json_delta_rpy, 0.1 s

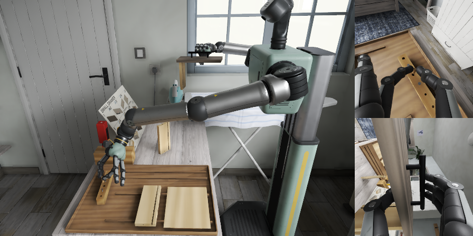R 377 -342 457, 28 96 -1, 2 1 100, 47, tips 0 -35 145, 23 30 146, 0 30 146, -23 30 146. L 803 312 89, 38 66 -65, 87 -50 0, 4, tips 0 14 145, 23 -94 137, 0 -8 147, -23 -89 139. Base. Camera 453 1106 725, 4 -91 -42, -100 -4 -2

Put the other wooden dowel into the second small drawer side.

{"right": {"grip": 0.26}, "left": {"position": {"x": -0.9, "y": -2.0, "z": 13.7}, "rotation": {"roll": -0.9, "pitch": -0.7, "yaw": 0.4}, "grip": 0.00}}
